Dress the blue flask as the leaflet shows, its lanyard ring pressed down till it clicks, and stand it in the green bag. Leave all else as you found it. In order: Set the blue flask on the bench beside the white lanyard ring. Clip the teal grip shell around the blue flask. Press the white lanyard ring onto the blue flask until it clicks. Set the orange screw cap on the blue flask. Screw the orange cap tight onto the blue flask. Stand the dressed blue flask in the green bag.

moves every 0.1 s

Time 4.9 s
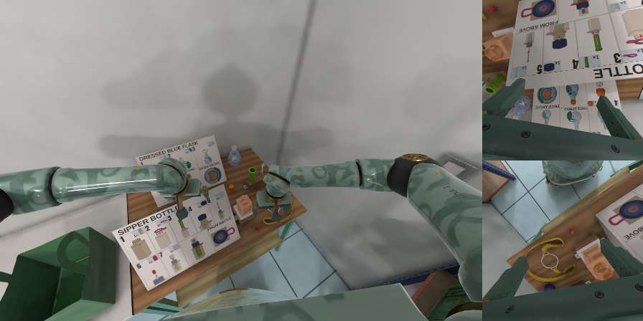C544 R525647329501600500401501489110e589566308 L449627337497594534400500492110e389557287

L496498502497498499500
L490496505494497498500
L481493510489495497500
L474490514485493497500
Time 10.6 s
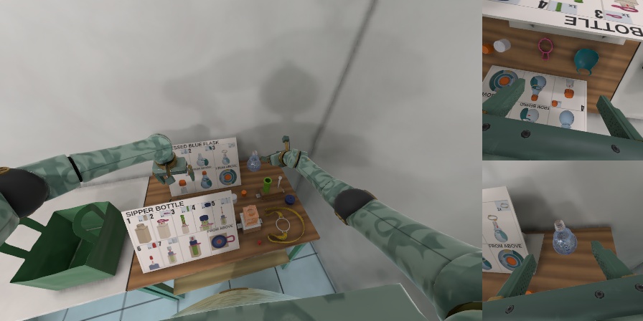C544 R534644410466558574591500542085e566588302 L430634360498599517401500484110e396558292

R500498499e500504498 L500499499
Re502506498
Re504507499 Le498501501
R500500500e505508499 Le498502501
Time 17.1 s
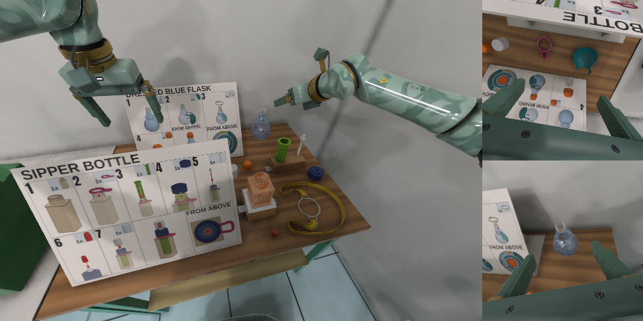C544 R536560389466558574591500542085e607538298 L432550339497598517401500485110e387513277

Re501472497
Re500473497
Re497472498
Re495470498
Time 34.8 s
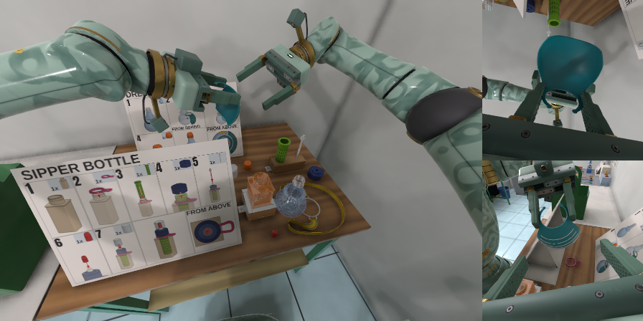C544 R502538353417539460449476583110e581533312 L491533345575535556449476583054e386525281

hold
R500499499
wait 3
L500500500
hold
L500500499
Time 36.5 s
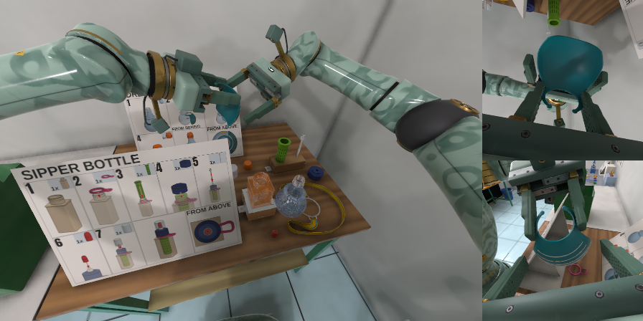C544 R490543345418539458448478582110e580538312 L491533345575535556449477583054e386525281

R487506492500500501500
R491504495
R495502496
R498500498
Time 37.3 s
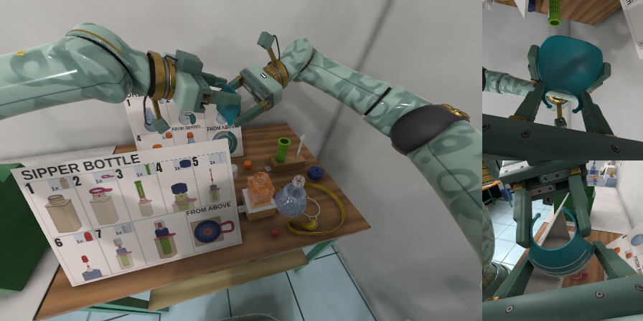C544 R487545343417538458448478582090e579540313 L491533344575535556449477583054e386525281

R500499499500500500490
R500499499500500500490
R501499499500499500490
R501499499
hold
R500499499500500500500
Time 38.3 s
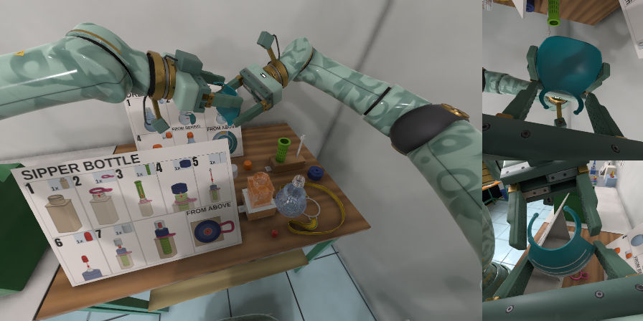C544 R486545343418538458448478582090e578540313 L491533345575535556449476583084e386525281

hold
L500499499
L499499498
L496497496
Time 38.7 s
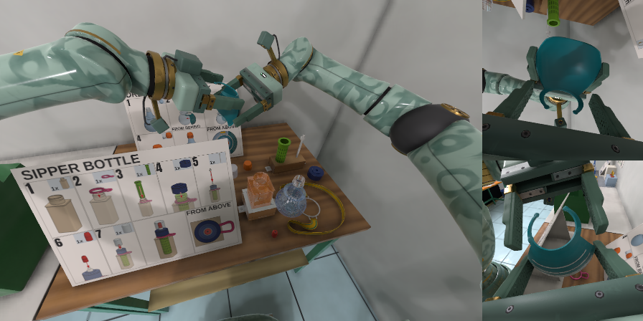C544 R487545343418538458448478582090e578540313 L490533344575535556449476583085e386525281

L492495492
L485492488
L480490485
L482491486
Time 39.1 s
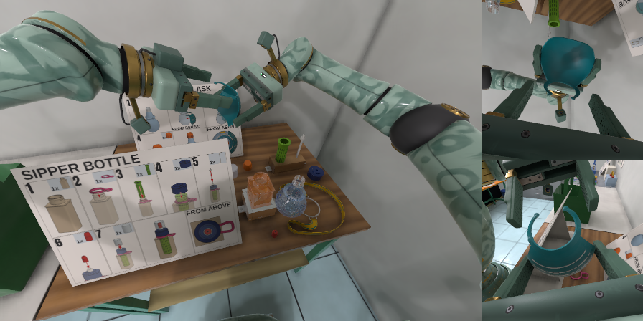C544 R487545343418538458448478582090e579540313 L484530339575535556449476583085e381524276

L488494490
L494497495
hold
hold
hold
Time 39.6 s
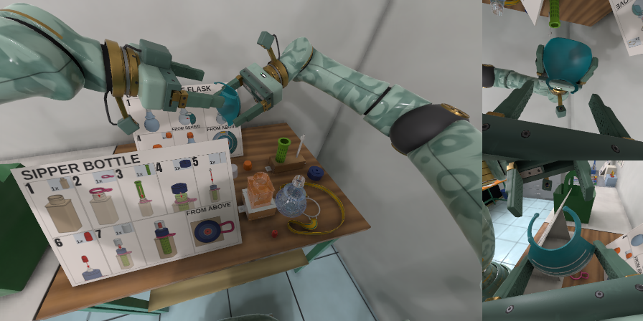C544 R487545343418538458448478582090e578540313 L481529338575535556449476583085e378524273

R501497499 L500496499
R501490498e498493498 L501490498e502501501
R500482498e495486495 L501482498e503499501
R500475497501500500500e493481494 L501475497e504493499
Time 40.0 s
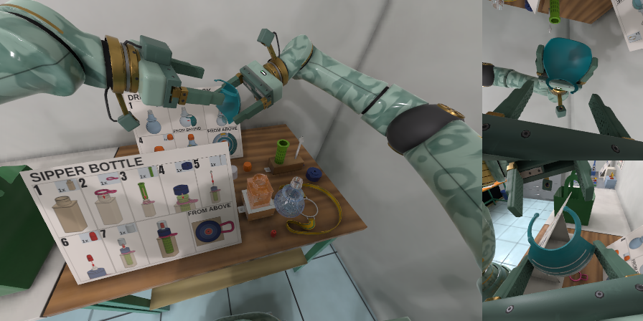C544 R486544345418538458448477582090e577542314 L481528339575535556449476583085e379528275

R500472497e492479495 L500471497e505488499
R500473499e492478495 L500473500e505487499
R500477501e492478495 L501477500e504487498
R500478500e492478495 L501478500e504487498
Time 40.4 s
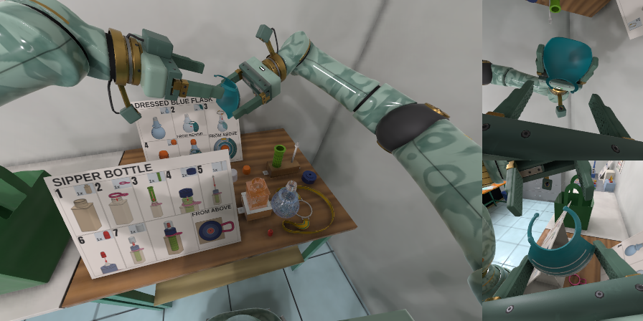C544 R486543349418538458448477582090e574542316 L481526343575535556449476583085e380532279

R500478500e493477495 L500478500e504486498
R500481500e493479495 L500480500e504488498
R500485501e493481495 L500484501e504491498
R500492501499500500500e494487496 L500491501e503497499
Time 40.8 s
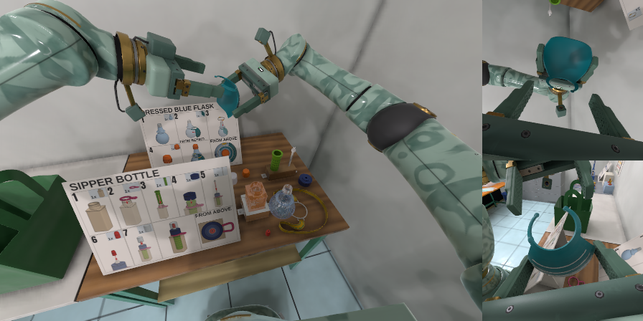C544 R486545353418538458448477582090e570543317 L480529347575535556449476583085e382537281

Re497495499 L500498501e502502500
hold
hold
hold
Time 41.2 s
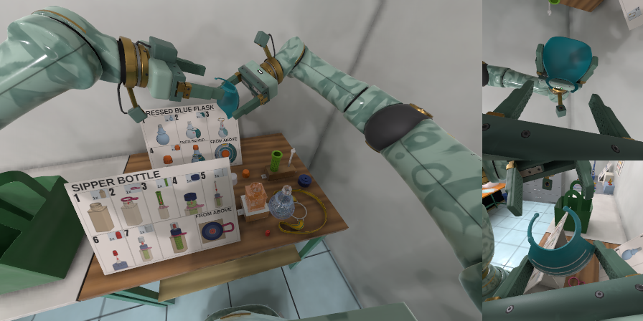C544 R486546353418538458448478582090e569542317 L480529348575535556449476583085e382538281

hold
B500499497
B500498487
B500497473
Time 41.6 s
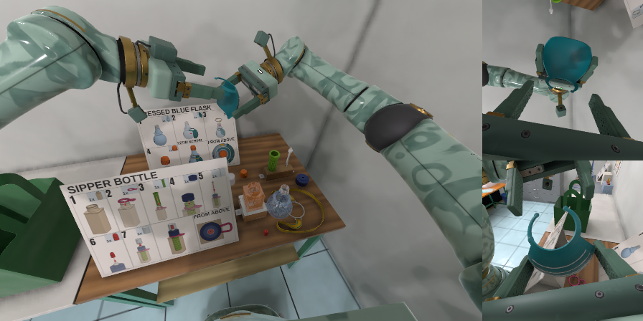C544 R486546353418538458447478582090e570542317 L480529348575535556449476583085e383538282

L502499499 B500495459
B500494447
B500493436
B499492430
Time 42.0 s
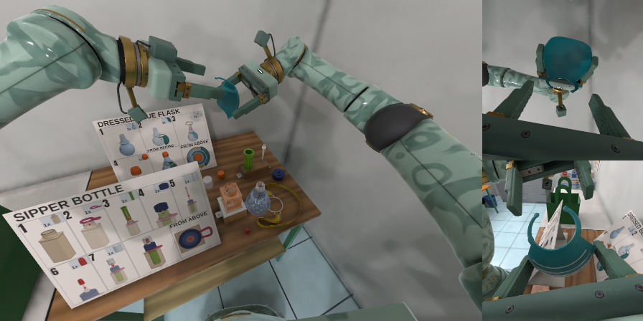C544 R486546353418538458448478582090e567542318 L480529347575535556449476583085e381538279

B499491427
B500491425
R500499499 B500491426
B500492432
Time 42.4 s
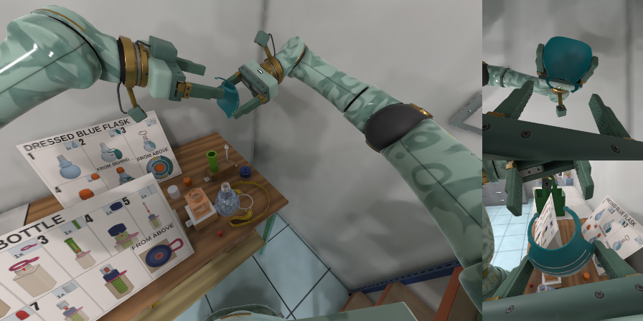C544 R485546353418538458448478582090e566542318 L480529347575536556449476583085e380538278

B500493441
B500494452
B499495465
B500497479
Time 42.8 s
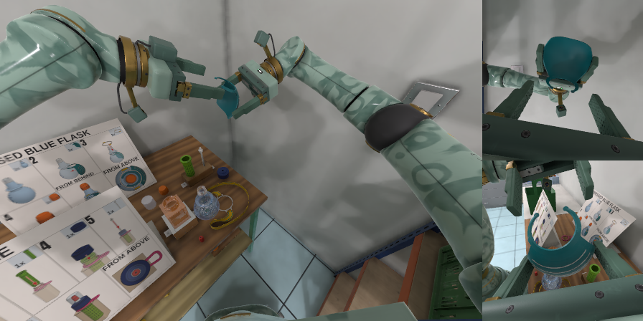C544 R485546353418538458448478582090e568542317 L480529348575536556449476583085e381538281

hold
hold
hold
hold
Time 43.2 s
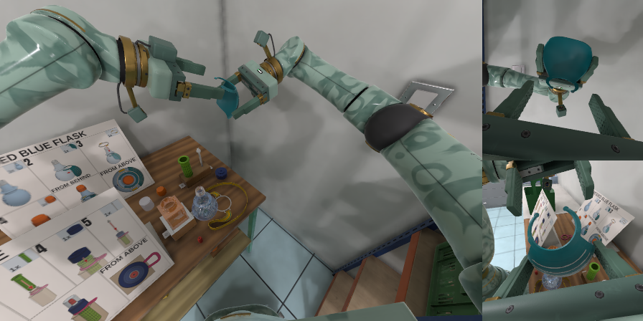C544 R485546353418538458447478582090e570542317 L480529348575535556449476583085e383538282

hold
hold
hold
hold
hold
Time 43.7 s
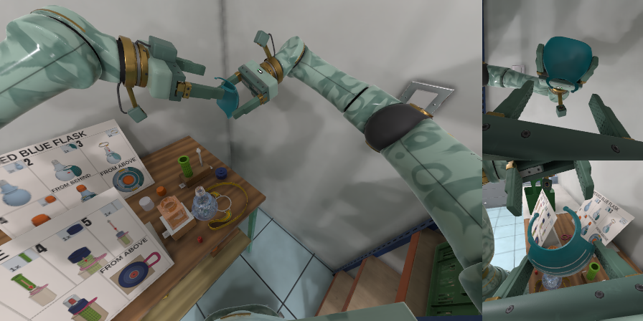C544 R485546353418538458448478582090e569542317 L480529348575535556449476583085e382538282

R500507497500500498500 L499507497496497501500
R499518495500500496500 L498516494491493501500
R498533491500501493500 L497530490484486502500
R498546489501501491500 L495543486479480503525
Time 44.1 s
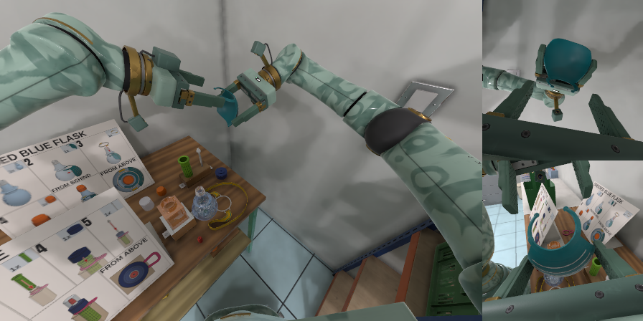C544 R485553351420543458447481583090e571545316 L480536345568544559441486579085e382536281

R497555487501501489500 L494551483476476503500
R497559486500502488500 L493554482475473503500
R496561486500502488500 L492556482476469503500
R496559487501502488500 L492554481478468504500
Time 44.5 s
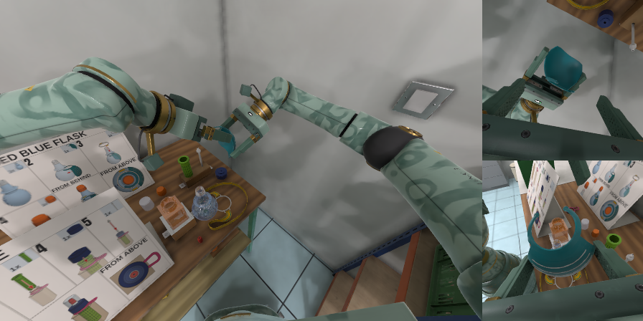C544 R484575346426554460446489584090e573554315 L477556339547564561418506557110e385534284

R496559487501502488500 L492553481481467504500
R495560487501503488500 L491553480483465504500
R495560488502503488500 L491553479485464505500
R496560489502502489500 L492552479487464505500
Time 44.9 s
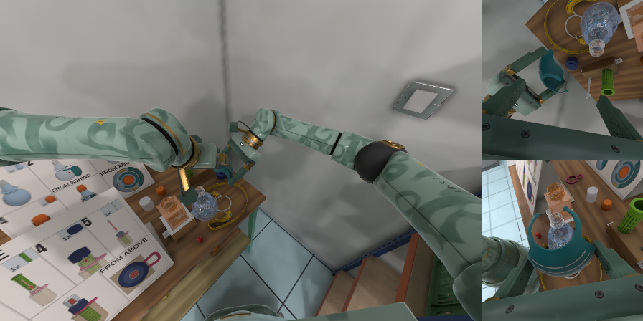C544 R481604341436568463448498586090e571562313 L473582331510583555401510502110e396531292

R497558491501502492500 L492550480490465506500
R498552494501502495500 L493545482493468506500
R499539497 L495532486496476505500
R500526499 L497520490498484503500
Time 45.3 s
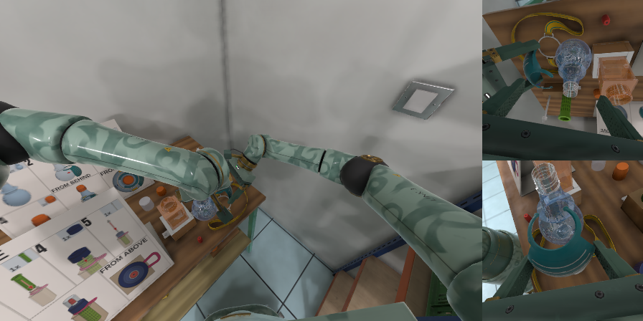C544 R480626338441573465450501587090e566570311 L471601324481588543409501458110e412531299

R500512500 L498509495499492501500
L499503498
hold
hold
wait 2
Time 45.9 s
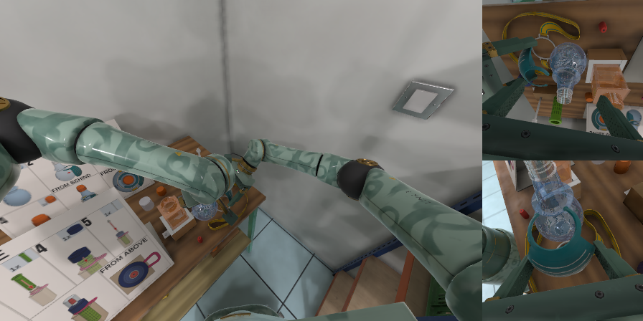C544 R480629338441573466450501587090e565571310 L470604323478588541413500451110e414532300

hold
R500499500
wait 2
R500502499 L500502501
R499506499499499500500 L499506503
R496512498 L498512507
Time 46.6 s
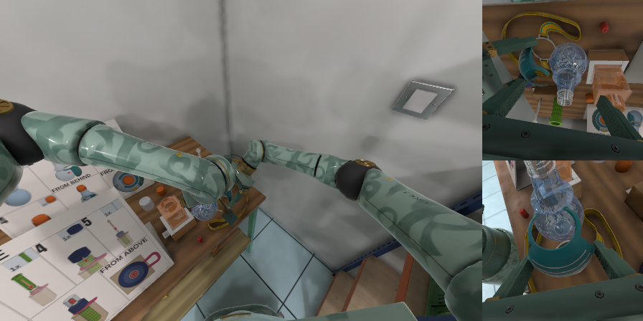C544 R480631339442573465450501586090e564572310 L470606324477588541413500452110e414533300

R494515497499499500500 L498516510
R492514495 L497519511
R491510494 L497519512
R491506494500500500500 L497520511
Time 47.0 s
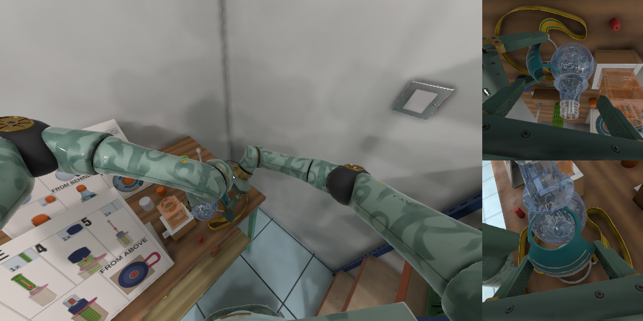C544 R476636336442573464449502586090e559575309 L469614329477588541413500451110e414539300

R493503496 L497520511
R496501498 L497519510
L496518509
R500500499 L497515507
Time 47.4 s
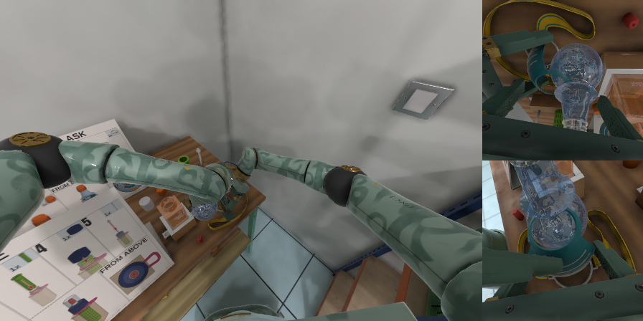C544 R475637336442573464449502586090e558575309 L467622333477588541413500451110e414546300

L498511505
L499506502
hold
hold
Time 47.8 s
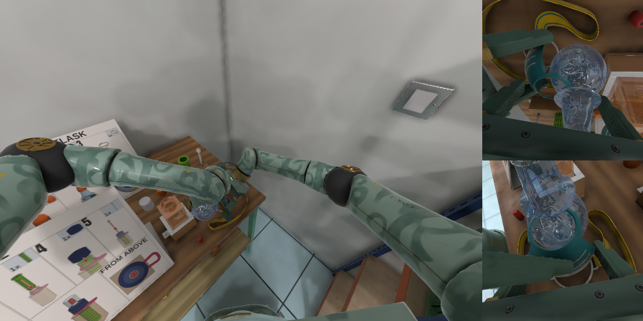C544 R475637336442573464449502586090e558575309 L466624334477588541413500451110e413549300

L500499500500500500494
L500500500
L500500500500500500492
R499499499 L499500499
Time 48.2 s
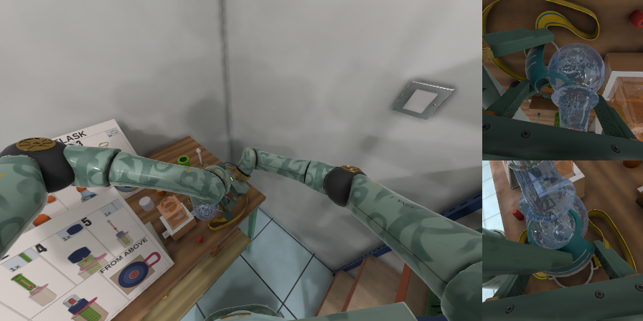C544 R475637336442573464449502586090e558575309 L466624334477588541413500451096e413549300

R498499499 L498500499500500501493
R497499498 L498500498
R496499498 L497501497500500500492
R495498497 L497501497
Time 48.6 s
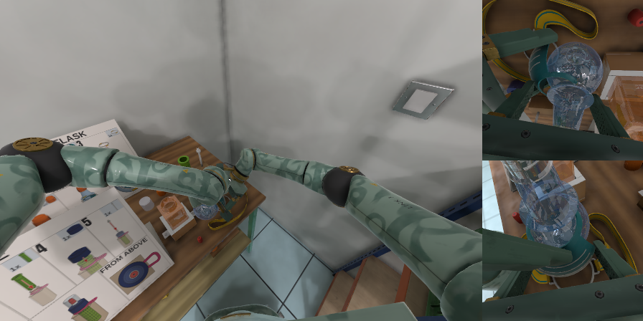C544 R473637335442573464449502586090e557576309 L466624334478588542413501451083e413548299

R494499497 L496502497499500501492
R493499496 L496501497
R494499497 L496501497499500501492
R494498496 L496501497
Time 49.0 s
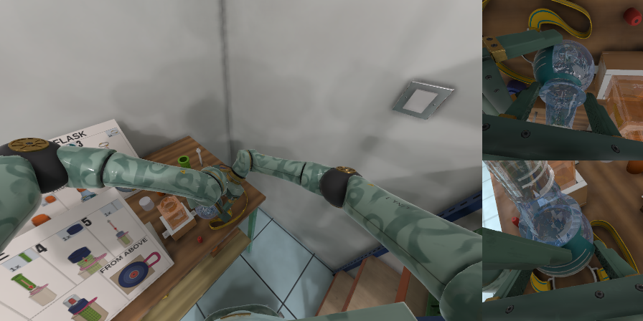C544 R470637333442573464449502586090e555576309 L464624333477588541413501451068e411548299

R494498496 L496501497499500501494
R494498496 L496501497
R495498497 L497501498500500500490
R496498497 L498501498500500500490
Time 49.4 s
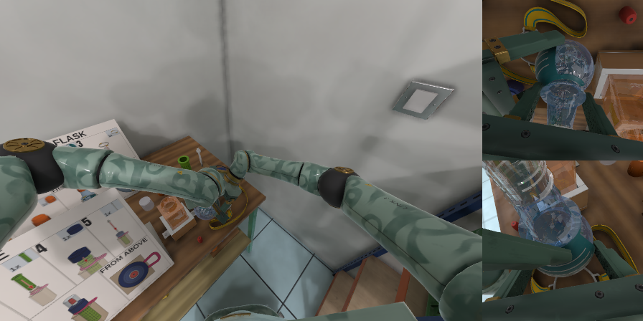C544 R468637332442573464449502586090e554576309 L463624333477588541413500451061e410548299

R497499498 L498501498500500500494
R498499498
hold
L500501499499500500506
R499499499
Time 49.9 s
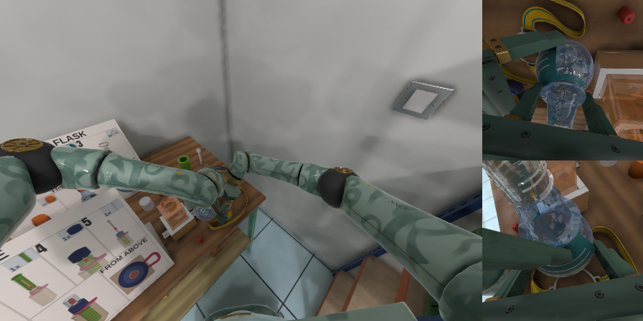C544 R468637332442573464449502586090e554576308 L462624332477588541413500451060e410548298

hold
hold
R500499499500500500520 L501501500500501501490
hold
L500501500500500500500
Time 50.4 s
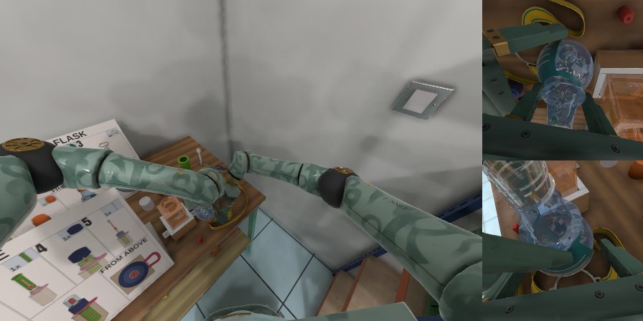C544 R467637332442573464449502586110e554576309 L463624332477588541413499451059e410548299

hold
R502497501 L500501499
R506493504
R510487507 L500500499
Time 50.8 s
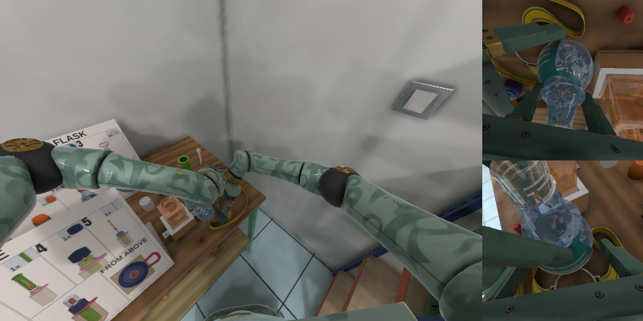C544 R468636332442573464449502586110e555576309 L463624332477588541413500451059e410548298

R515482509 L500498500
R514482508 L500493500
R510488505 L501486500
R504494502 L499482502500501500500
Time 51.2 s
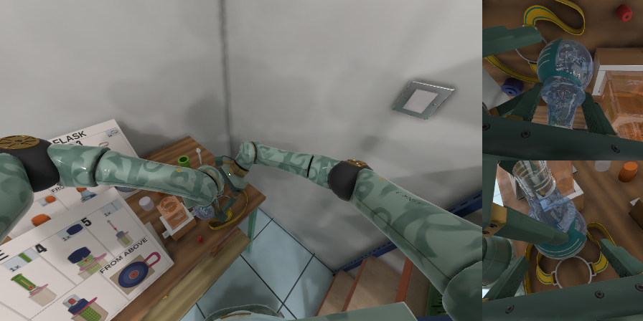C544 R473629335442573464449502586110e560572311 L463621332477588541413500451059e409546298

L496480506500502500500
L491482513500503500500
L486486520500505500500
L481489523500507500500
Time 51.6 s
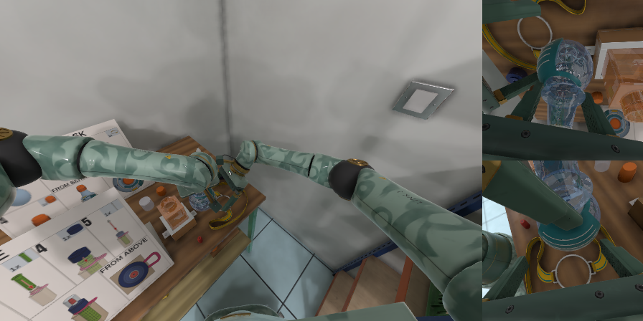C544 R474629336442573464449502586110e560572311 L459614338479588542411500455059e405542297

L478490523500508500500
R500500500499501498500 L475491521500508500500
R501500500498505495500 L472491517500508499500
R501500500496511490500 L469491511501508499500
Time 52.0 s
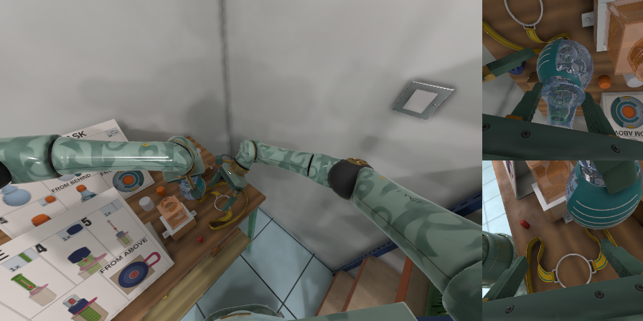C544 R474629336443574464450504587110e560571311 L450611346483589543406499465059e395542292

R502501501494519483500 L468490506501508500500
R502501501493526477478 L469491502500508500500
R503502501493530475500 L471492499500507500500
R504502502494533474500 L478494498500505500500
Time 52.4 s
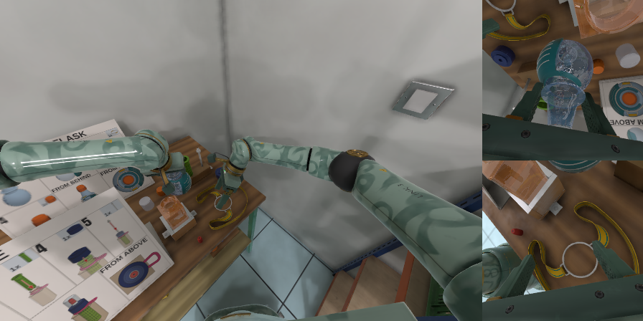C544 R475630336457586474489523597088e559566313 L435607348490588546403500478059e384541283

R504502502496534475500 L487496498
R504501502498536477500 L494498499
R504501502500537478500
R504501502502536480500
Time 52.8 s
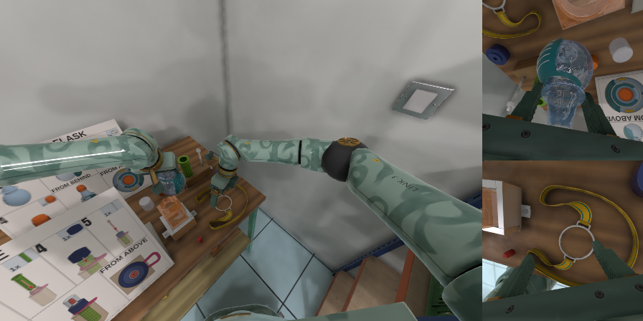C544 R477631337476596486540523589088e552559315 L431606348490588546402500479059e381541280

R503500501504535482500 L500500499500501500500
R503500501505529485500
R502500501504520490500
R502499500503512495500 L500499500
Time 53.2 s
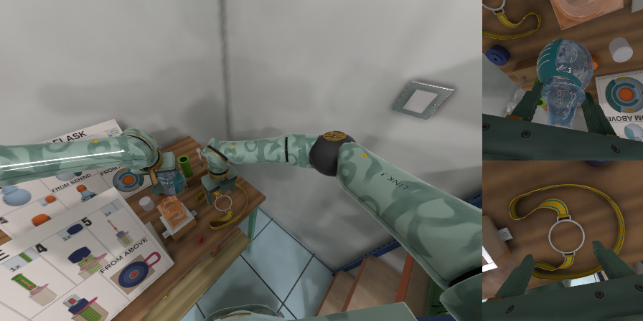C544 R478631338498600499581503559088e544556315 L431606348491588546402500480059e381541280

hold
R501500499500501499500
R500500500
hold
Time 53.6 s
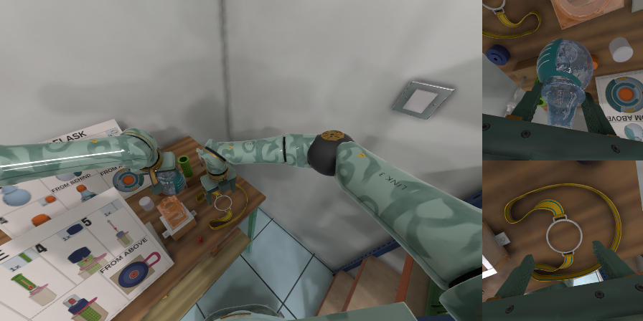C544 R478631338500600500583500555088e544556315 L431606348491588546402500480059e381541280

hold
R500506500
R500513502
R501521503500501500500
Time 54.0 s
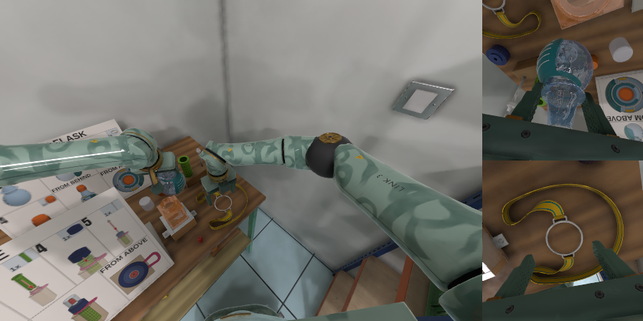C544 R478634339500600500583500555088e543557314 L431606348491588546402500480059e381541280

R501524503
R501523502501501500500
R500518501
R500513500
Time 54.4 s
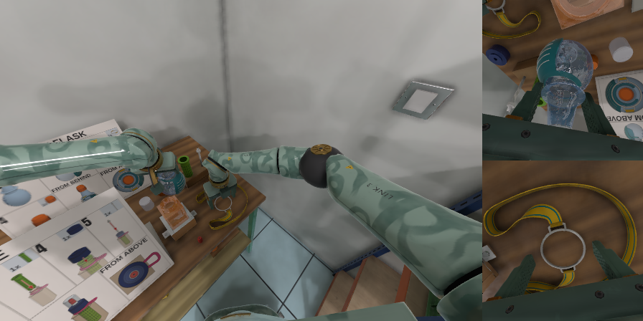C544 R478644340500600500584500554088e540563312 L431606348491588546402500480059e381541280

R500508499
hold
R500500500
hold
hold
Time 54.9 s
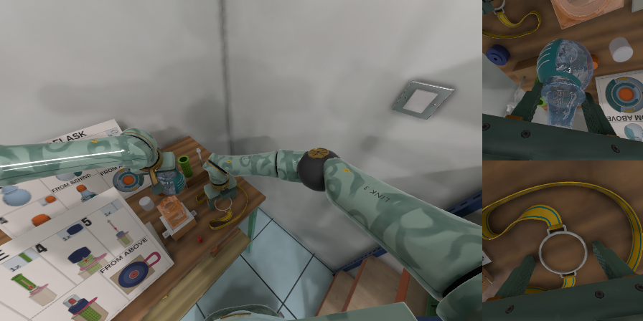C544 R478646340500600500584500554088e540564312 L431606348491588546402500480059e381541280

R500499499500500500460
R500499499500500500460
R501500500500500500460
R501500500500500500490
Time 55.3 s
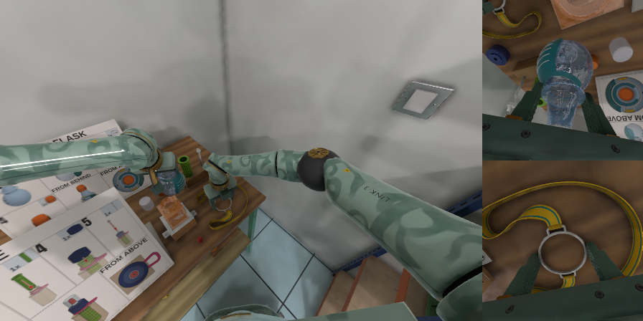C544 R478646340500600500584500554071e540564312 L431606348491588546402500480059e381541280

R500499500500500500490
R500493499500500500490
R500487499
R501475501
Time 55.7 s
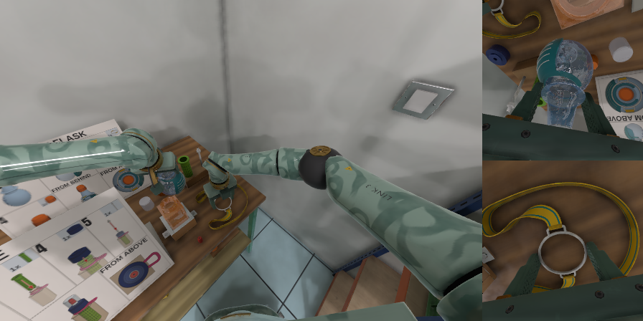C544 R478644340500600500584500554071e541563312 L431606348491588546402500480059e381541280

R503465502
R505455503
R507451504
R508448505
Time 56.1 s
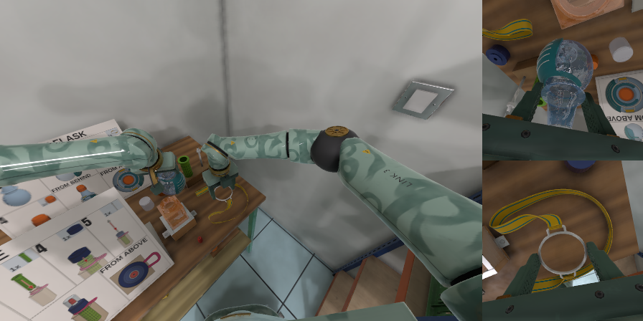C544 R480626341500600501584500554071e546552316 L431606348491588546402500480059e381541280

R508448505e513471505
R508449505
R508452505
R506463504
